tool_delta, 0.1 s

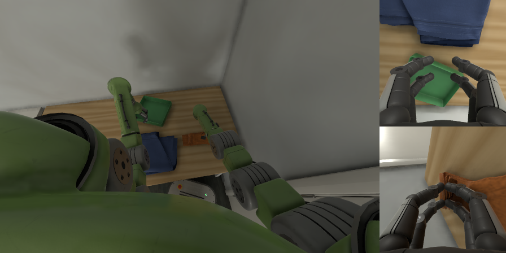R 207 753 283, 59 56 -58, -40 83 39, 0, tips 18 -3 147, 18 12 145, -18 11 147, -18 -3 147. L -295 637 396, 0 100 0, -99 -1 -16, 32, tips 18 24 147, 18 -24 146, -18 -24 146, -18 24 146. Base. Camera 793, 0 88 48, 100 0 0

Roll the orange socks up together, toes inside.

R500500499t500517488i500474486m500472483r500525482 L500500500500500500501i500499500m500500500r500501500 B500500500
